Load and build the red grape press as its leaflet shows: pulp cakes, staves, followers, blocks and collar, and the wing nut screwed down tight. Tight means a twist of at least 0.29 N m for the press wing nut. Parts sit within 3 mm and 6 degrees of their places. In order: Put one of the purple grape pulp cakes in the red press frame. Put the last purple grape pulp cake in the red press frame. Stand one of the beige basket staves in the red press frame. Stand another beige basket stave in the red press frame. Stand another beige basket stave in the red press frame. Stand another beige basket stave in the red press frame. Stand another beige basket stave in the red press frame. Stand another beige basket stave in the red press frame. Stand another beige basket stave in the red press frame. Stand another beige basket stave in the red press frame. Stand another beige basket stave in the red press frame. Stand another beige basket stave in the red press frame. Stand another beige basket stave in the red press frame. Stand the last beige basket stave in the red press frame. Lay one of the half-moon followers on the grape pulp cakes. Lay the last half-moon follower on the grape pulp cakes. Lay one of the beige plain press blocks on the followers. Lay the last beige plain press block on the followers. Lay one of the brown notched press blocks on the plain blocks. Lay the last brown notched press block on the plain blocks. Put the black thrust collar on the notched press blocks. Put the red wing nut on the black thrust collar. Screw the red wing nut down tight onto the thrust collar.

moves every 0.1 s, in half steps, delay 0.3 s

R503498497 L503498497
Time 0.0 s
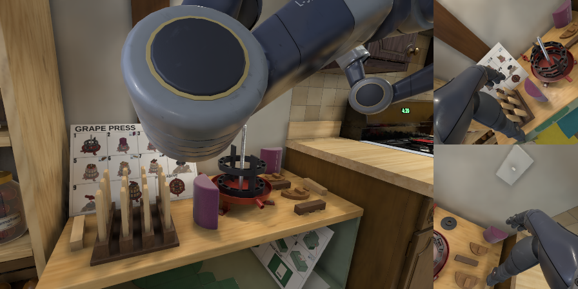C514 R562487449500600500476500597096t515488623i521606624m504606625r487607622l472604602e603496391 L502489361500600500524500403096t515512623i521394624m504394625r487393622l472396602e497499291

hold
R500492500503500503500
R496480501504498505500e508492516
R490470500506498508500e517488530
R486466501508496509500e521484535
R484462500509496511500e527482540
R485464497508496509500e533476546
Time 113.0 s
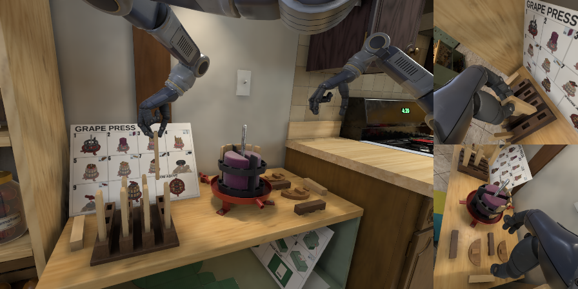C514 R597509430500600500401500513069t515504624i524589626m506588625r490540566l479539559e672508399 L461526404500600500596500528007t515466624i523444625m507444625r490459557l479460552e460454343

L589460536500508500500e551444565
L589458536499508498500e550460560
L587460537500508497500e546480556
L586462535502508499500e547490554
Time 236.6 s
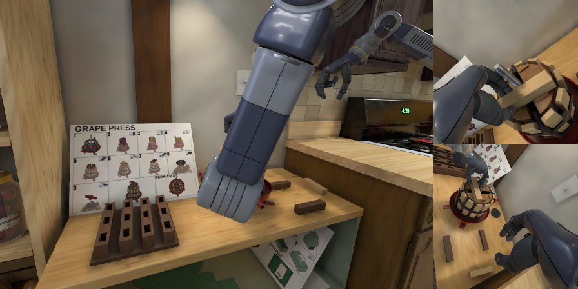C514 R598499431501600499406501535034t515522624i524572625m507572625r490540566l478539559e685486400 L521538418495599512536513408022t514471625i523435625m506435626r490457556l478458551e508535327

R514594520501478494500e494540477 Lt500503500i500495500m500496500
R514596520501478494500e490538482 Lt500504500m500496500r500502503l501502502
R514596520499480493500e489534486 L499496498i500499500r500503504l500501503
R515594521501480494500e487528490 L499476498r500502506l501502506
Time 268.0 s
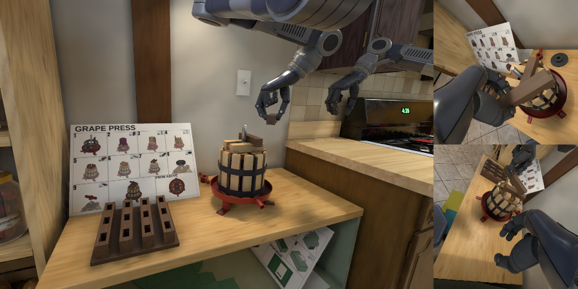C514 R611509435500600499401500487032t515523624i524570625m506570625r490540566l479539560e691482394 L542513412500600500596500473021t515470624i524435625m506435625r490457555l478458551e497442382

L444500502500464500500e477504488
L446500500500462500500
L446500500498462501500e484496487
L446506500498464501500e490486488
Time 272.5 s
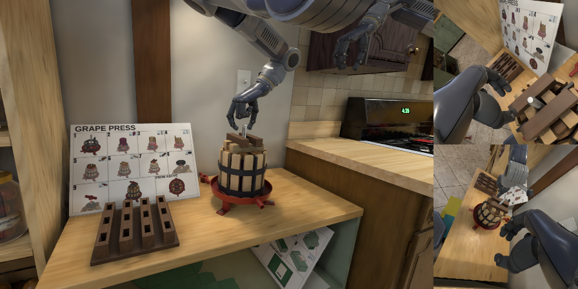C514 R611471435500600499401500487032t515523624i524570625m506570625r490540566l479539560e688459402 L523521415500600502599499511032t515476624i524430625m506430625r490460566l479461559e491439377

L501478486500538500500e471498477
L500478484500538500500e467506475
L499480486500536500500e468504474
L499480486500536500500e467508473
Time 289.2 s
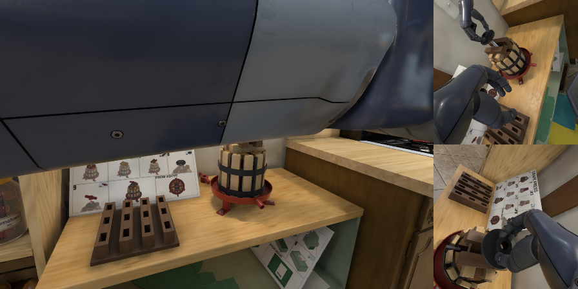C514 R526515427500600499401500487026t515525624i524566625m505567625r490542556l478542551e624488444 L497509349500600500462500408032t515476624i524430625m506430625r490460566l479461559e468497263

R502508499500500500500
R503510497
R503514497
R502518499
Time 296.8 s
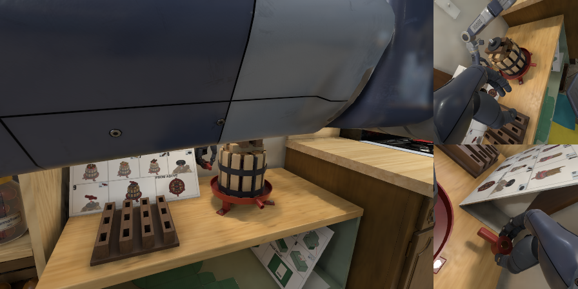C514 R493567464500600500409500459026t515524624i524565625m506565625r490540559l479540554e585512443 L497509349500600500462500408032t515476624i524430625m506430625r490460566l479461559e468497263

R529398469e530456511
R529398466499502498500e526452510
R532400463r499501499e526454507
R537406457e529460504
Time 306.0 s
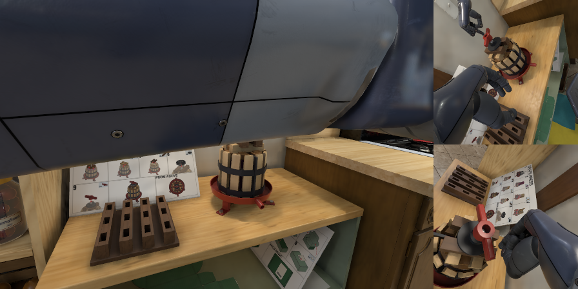C514 R528517438500600500401500487000t521544580i518547624m506543574r490540566l478539560e620504444 L497509349500600500462500408032t515476624i524430625m506430625r490460566l479461559e468497263

R533500436i500499500e526502491
R511500426
R485500425
R458500439
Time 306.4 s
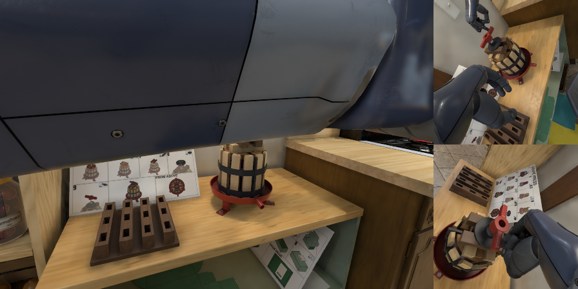C514 R536518430499600500401499487000t521544580i517548625m506543574r490540566l478539560e627506442 L497509350500600500462500408032t515476624i524430625m506430625r490460566l479461559e468497263

R437500458
R429500486i499502501e432474518
R429500514e443480513
R443500541i499503501
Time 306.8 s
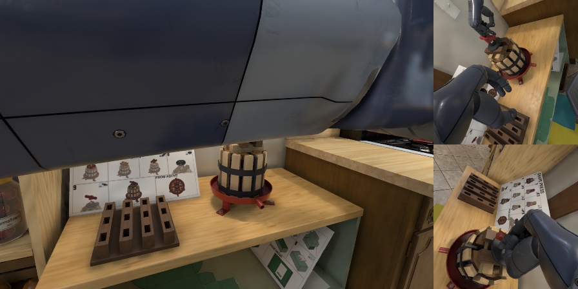C514 R528518417500600500401500487000t521544580i518546624m506543574r490540566l478539560e618503445 L497509349500600500462500408032t515476624i524430625m506430625r490460566l479461559e468497263

R461500560i499504501
R490500570i499503501
R517500571i499502501
R544500560i499503501e543512493
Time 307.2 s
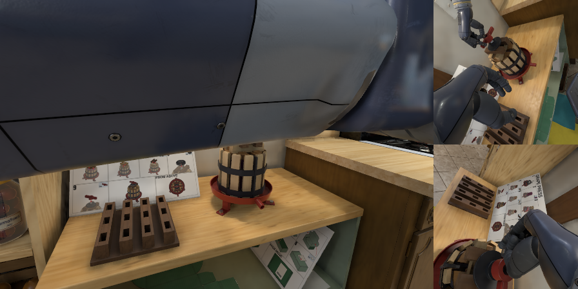C514 R515518424500600500401500487000t521544580i517548624m506543574r490540566l478539560e608501447 L497509349500600500462500408032t515476624i524430625m506430625r490460566l479461559e468497263

R564500540e558512489
R574500514e563514485
R575500487
R562500459i500497499
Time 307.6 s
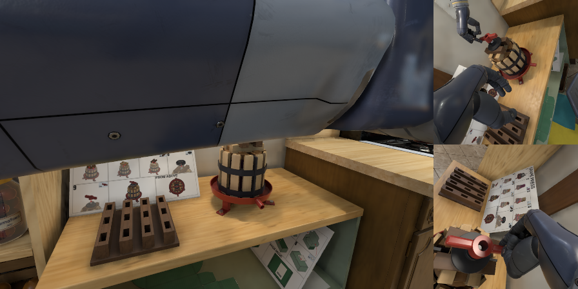C514 R523518437500600500401499487000t521544580i517552626m506543574r490540566l478539560e617503445 L497509349500600500462500408032t515476624i524430625m506430625r490460566l479461559e468497263

R544500438
R517500426i500496499e506496498
R489500424e479484509
R461500437i500497499e456476518
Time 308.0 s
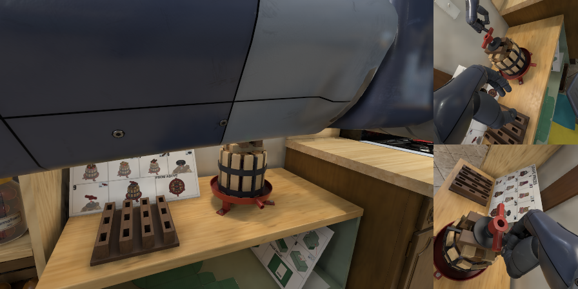C514 R536519430499600500401499487000t521544580i517550625m506543574r490540566l478539560e628507441 L497509350500600500462500408032t515476624i524430625m506430625r490460566l479461559e468497263

R441500453
R429500480
R427500509
R440500537i499502501
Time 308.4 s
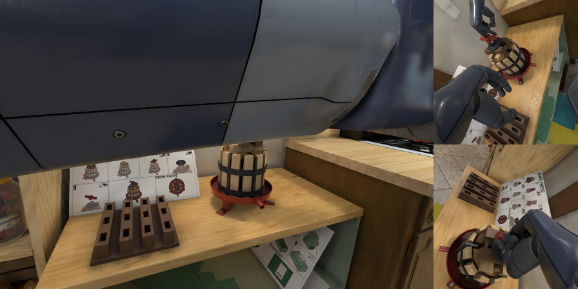C514 R529519417500600500401500487000t521544580i518545624m506543574r490540566l478539560e620503445 L497509349500600500462500408032t515476624i524430625m506430625r490460566l479461559e468497263

R459500557e474496503
R485502570i499503501e500500500
R510500572i499503501
R538500562
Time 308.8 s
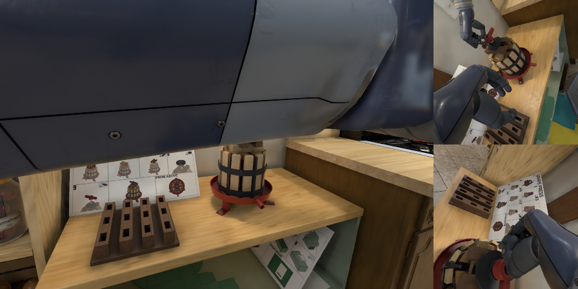C514 R516519424500600500401500487000t521544580i518545624m506543574r490540566l478539560e609501447 L497509349500600500462500408032t515476624i524430625m506430625r490460566l479461559e468497263

R561500546i499501500
R573500520
R576500492e563512482
R554500484
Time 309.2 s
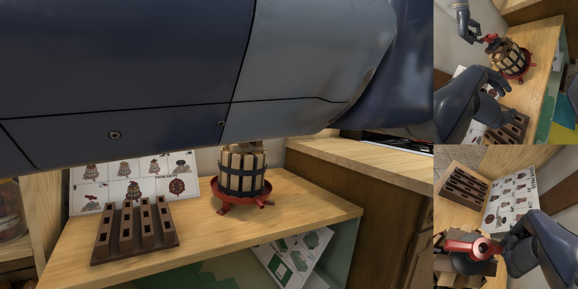C514 R522519437500600500401500487000t521544580i517549625m506543574r490540566l478539560e616504445 L497509349500600500462500408032t515476624i524430625m506430625r490460566l479461559e468497263

R524498491i499502501
hold
Ri500502500
R500500497i500499500
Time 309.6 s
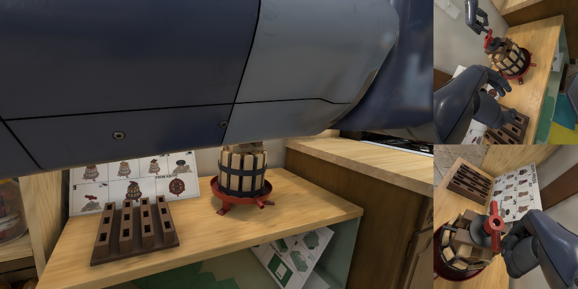C514 R533519436499600500401499487000t521544580i517547624m506543574r490540566l478539560e626506442 L497509349500600500462500408032t515476624i524430625m506430625r490460566l479461559e468497263

R514500476
R528500449i500497499
R520498429i500499500
R496498423i500498499
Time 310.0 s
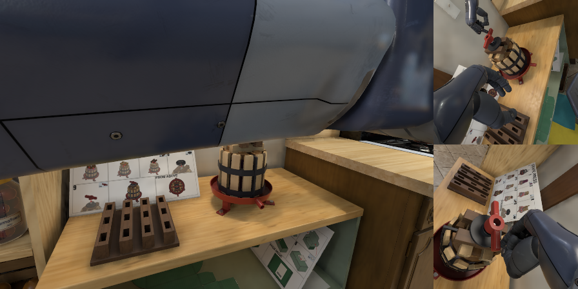C514 R534520435500600500401500487000t521544580i517549625m506543574r490540566l478539560e627506442 L497509350500600500462500408032t515476624i524430625m506430625r490460566l479461559e468497263

R467500431i500500501e461476516
R445502449
R431502476
R427500503
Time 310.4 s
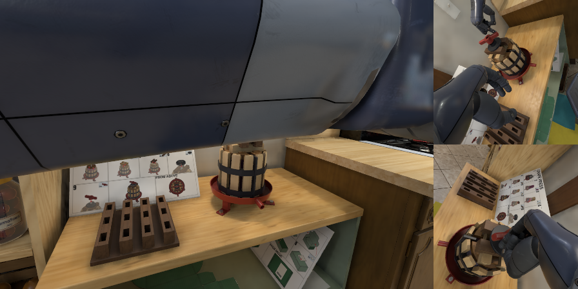C514 R533520420500600500401500487000t521544580i517546624m506543574r490540566l478539560e624505443 L497509349500600500462500408032t515476624i524430625m506430625r490460566l479461559e468497263

R437500531
R454500554e467494504
R478500567e490500500
R506500573i499503501e512504498
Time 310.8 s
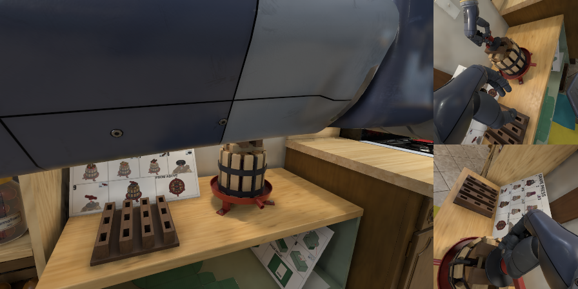C514 R518520420500600500401500487000t521544580i518545624m506543574r490540566l478539560e611502446 L497509349500600500462500408032t515476624i524430625m506430625r490460566l479461559e468497263

R535500564i499503501
R558498551i499503501
R570500525
R576500497
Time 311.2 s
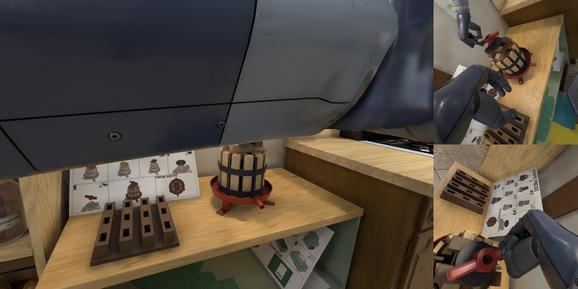C514 R518520434500600500401500487000t521544580i517548625m506543574r490540566l478539560e613503446 L497509349500600500462500408032t515476624i524430625m506430625r490460566l479461559e468497263

R567500468i500498499e554510481
R554500446e546504483
R528500430
R502500423i500497499
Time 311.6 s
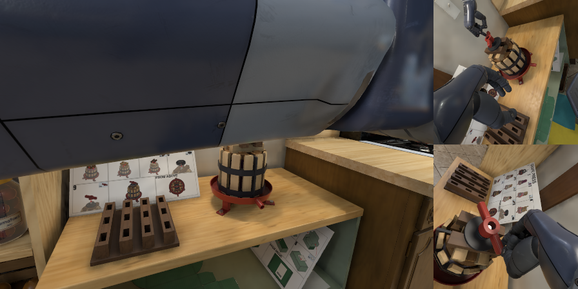C514 R533520435499600500401499487000t521544580i517551626m506543574r490540566l478539560e626507442 L497509350500600500462500408032t515476624i524430625m506430625r490460566l479461559e468497263

R471500430i499502501
R447502445i500502501
R433502469i500501500e430472522
R427500496i500498499e436474519
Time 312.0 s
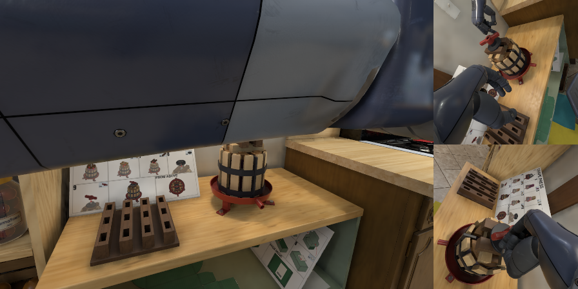C514 R534521421500600500401500487000t521544580i517548624m506543574r490540566l478539560e626506442 L497509349500600500462500408032t515476624i524430625m506430625r490460566l479461559e468497263

R435500525i500498499
R450500549i500499500
R471500563
R494500565i500499500
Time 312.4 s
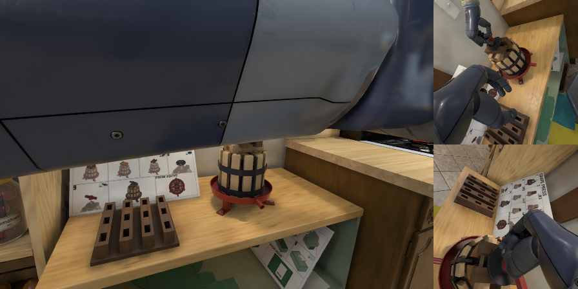C514 R519521419500600500401500487000t521544580i518546623m506543574r490540566l478539560e612501446 L497509349500600500462500408032t515476624i524430625m506430625r490460566l479461559e468497263

R513500557i500502501
R526500544i499503501e527504496
R530498530
R528498521
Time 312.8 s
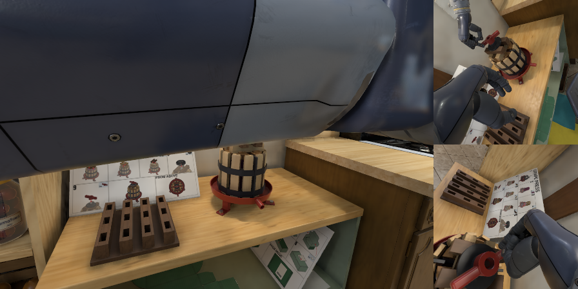C514 R516521432500600500401500487000t521544580i518546624m506543574r490540566l478539560e611503446 L497509349500600500462500408032t515476624i524430625m506430625r490460566l479461559e468497263

R526500512
R523500509
R519500505i500498499
R520500502
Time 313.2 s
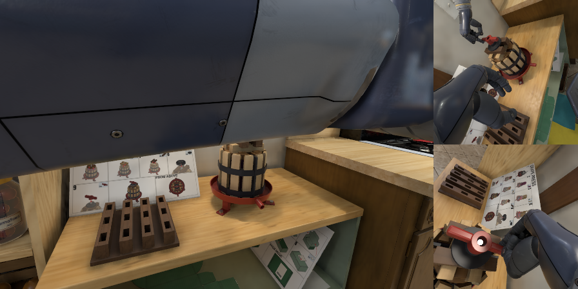C514 R521521437499600500401499487000t521544580i517550625m506543574r490540566l478539560e617504445 L497509349500600500462500408032t515476624i524430625m506430625r490460566l479461559e468497263

R516500500i501495498
hold
Ri501495498
Ri501495498
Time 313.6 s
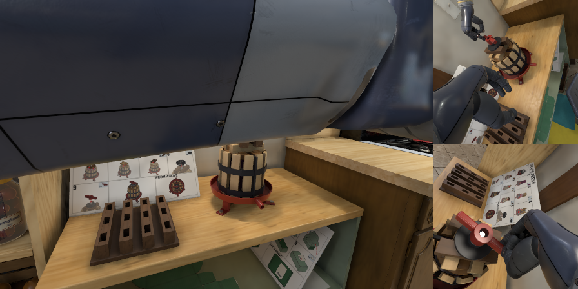C514 R524521438499600500401499487000t521544580i517551625m506543574r490540566l478539560e619505444 L497509349500600500462500408032t515476624i524430625m506430625r490460566l479461559e468497263

hold
R514498499i501494498
R524498498
R529500497
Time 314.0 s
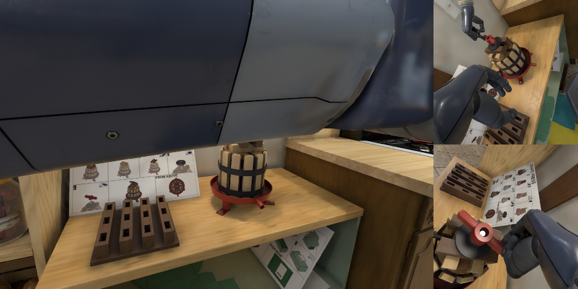C514 R524521438499600500401499487000t521544580i517550625m506543574r490540566l478539560e619505444 L497509349500600500462500408032t515476624i524430625m506430625r490460566l479461559e468497263

R529500494i501491497
R526500494
R525502492i502488496
R522502492
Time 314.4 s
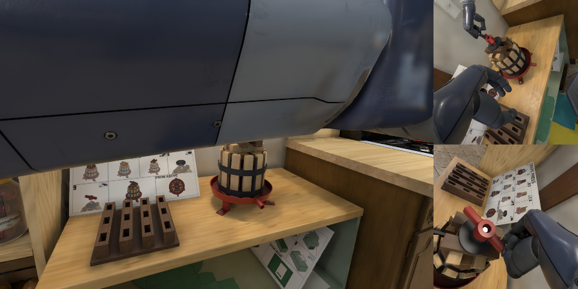C514 R527521438499600500401499487000t521544580i516556627m506543574r490540566l478539560e622506443 L497509349500600500462500408032t515476624i524430625m506430625r490460566l479461559e468497262

Ri502485496
Ri503483495
Ri503481494
Ri504479493
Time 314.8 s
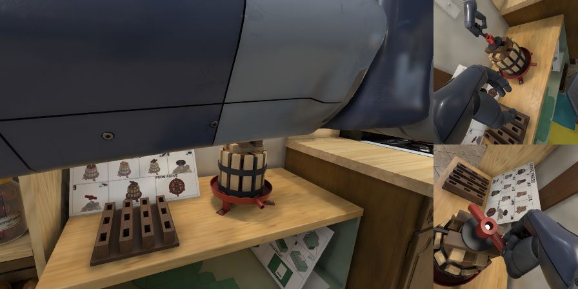C514 R529521438499600500401499487000t521544580i515559627m506543574r490540566l478539560e624506443 L496509349500600500462500408032t515476624i524430625m506430625r490460566l479461559e468497262

R505504496i504476492
R492502499i504475492
R484496500i504475491e479484509
R482488500i504478491
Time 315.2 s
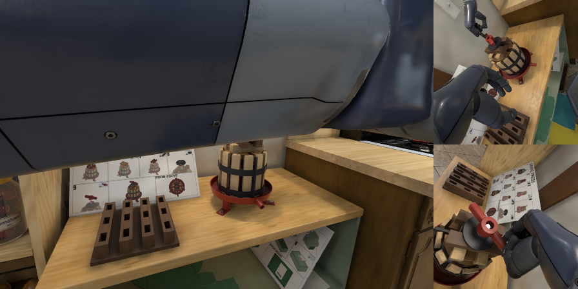C514 R529521438499600500401499487000t521544580i516559627m506543574r490540566l478539560e624506443 L497509349500600500462500408032t515476624i524430625m506430625r490460566l479461559e468497262

R486470499i504478490
R492452496
R510450500i503486493
R525458508i499503502
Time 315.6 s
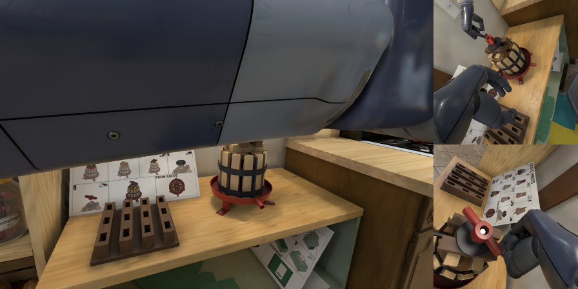C514 R525518439500600500401500487000t521544580i519541622m506543574r490540566l478539560e619503445 L497509349500600500462500408032t515476624i524430625m506430625r490460566l479461559e468497263

R552474522i498508503
R579488533i498509504e556506483
R597496539e572514474
R601498538i499505502e567518471
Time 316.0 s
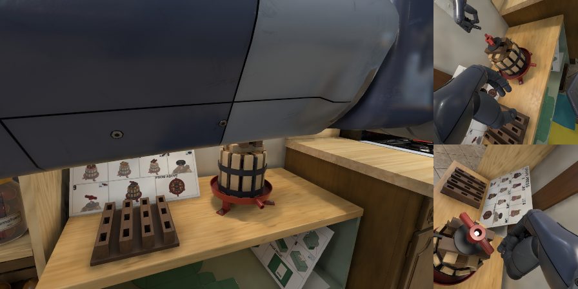C514 R530510441500600500401500487000t521543581i519540621m506543574r490540566l478539560e621499445 L497509349500600500462500408032t515476624i524430625m506430625r490460566l479461559e468497263

R600498540e558518470
R598498541e553514470
R598498541e550510469
R600498540
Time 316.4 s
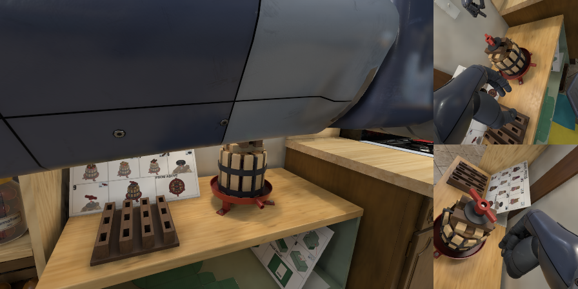C514 R551509450499600500401499487000t521544580i517548624m506543574r490540566l478539560e636503438 L497509349500600500462500408032t515476624i524430625m506430625r490460566l479461559e468497263

R600496540
R596496538
R578498532
R559498524e520490486
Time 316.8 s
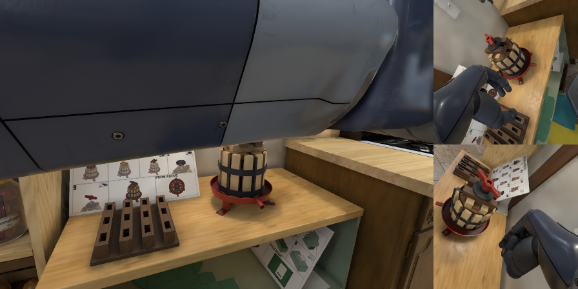C514 R573509459499600500401499487000t521544580i517548625m506543574r490540566l478539560e647506431 L497509350500600500462500408032t515476624i524430625m506430625r490460566l479461559e468497263

R534498513e511488494
hold
hold
hold
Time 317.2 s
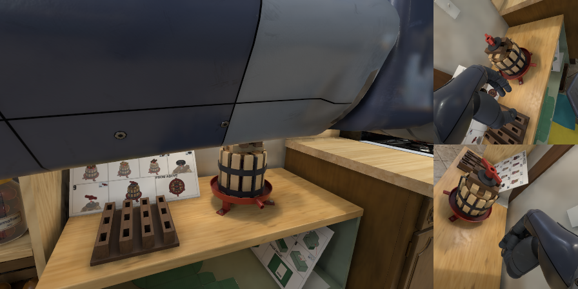C514 R586509465499600500401499487000t521544580i517548625m506543574r490540566l478539560e651505428 L497509350500600500462500408032t515476624i524430625m506430625r490460566l479461559e468497263

hold
hold
Ri500501500
Rt500500511i499512503m500500507r500499502
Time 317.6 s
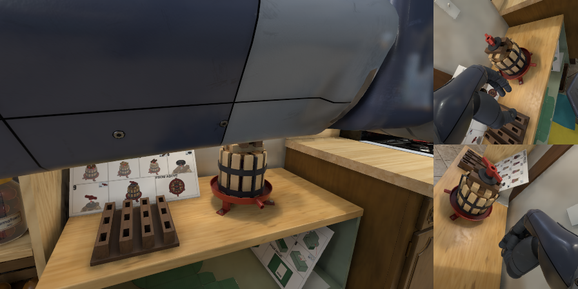C514 R586509465500600500401500487000t521544580i517548625m506543574r490540566l478539560e651505428 L497509350500600500462500408032t515476624i524430625m506430625r490460566l479461559e468497263

Rt498488534i500530505m499508528r499499518l501498509
Rt495462543i502543502m498535546r498515543l500504532
Rt495449531i503540498m498559542r497547553l496532547
Rt496456511i502531495m499554523r498561537l495562535
Rt499475500i503520496r499548513l496556514
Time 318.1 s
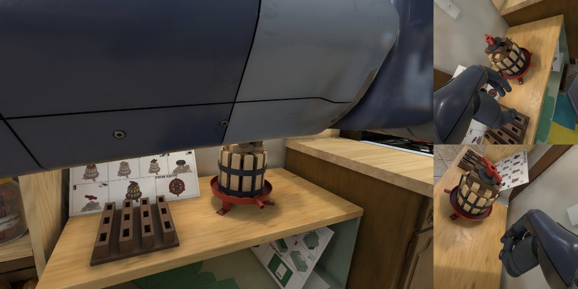C514 R586509465500600500401500487013t519534612i517574629m505550602r490539586l477535571e651505428 L497509350500600500462500408032t515476624i524430625m506430625r490460566l479461559e468497263

Rt499489499m500512500r500523500l496533497
Rr500513498l499513495
Rr500508499l499508496
hold
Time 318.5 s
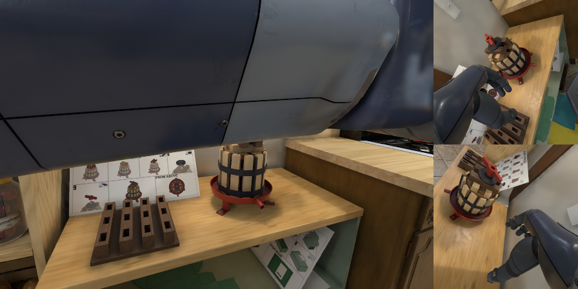C514 R586509465500600500401500487096t515489623i521604625m504604625r487599623l473597606e651505428 L497509350500600500462500408032t515476624i524430625m506430625r490460566l479461559e468497263

hold
hold
hold
hold
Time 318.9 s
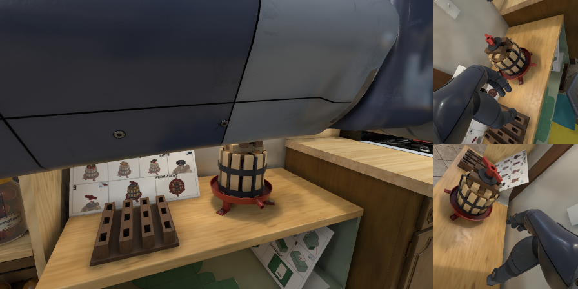C514 R586509465500600500401500487096t515488623i521606624m504606626r487607622l472604602e651505428 L497509350500600500462500408032t515476624i524430625m506430625r490460566l479461559e468497263

hold
hold
hold
hold
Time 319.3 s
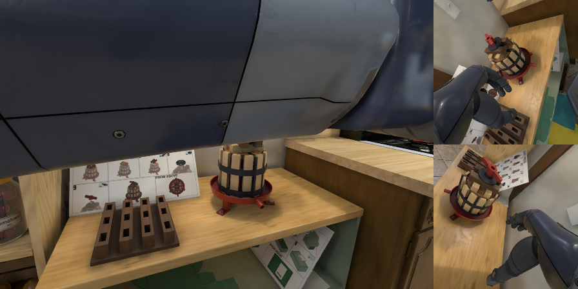C514 R586509465500600500401500487096t515488623i521606624m504606626r487607622l472605602e651505428 L497509350500600500462500408032t515476624i524430625m506430625r490460566l479461559e468497263

hold
hold
hold
hold
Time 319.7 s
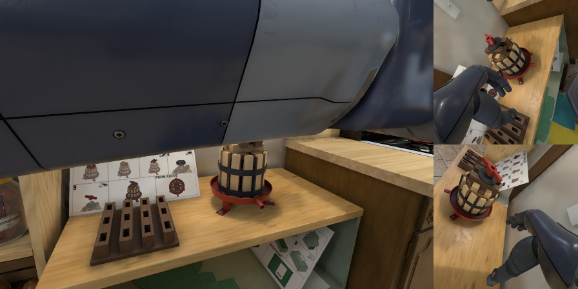C514 R586509465500600500401500487096t515488623i521606624m504606626r487607622l472605602e651505428 L497509350500600500462500408032t515476624i524430625m506430625r490460566l479461559e468497263

done
